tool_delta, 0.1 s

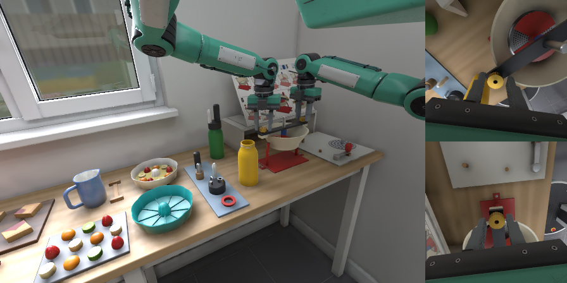R 353 262 811, 0 100 0, 49 0 -87, 35. L 170 262 724, 0 100 0, 93 0 -36, 37. Base. Camera 440, -3 39 92, 100 8 0

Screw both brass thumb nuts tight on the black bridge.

R500500500500500451507 L500500500500500450505 B500500500
